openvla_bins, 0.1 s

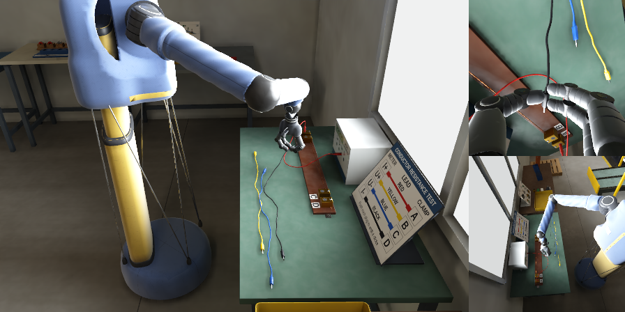R 269 -33 1897, 5 73 68, -79 -39 48, 4, tips 0 -16 159, 15 10 159, -15 12 161. Base. Camera 1066, -3 -85 -52

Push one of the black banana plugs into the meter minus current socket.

140 132 120 131 145 141 0 128 129 127 128 127 128 128 127 128 128 128 128
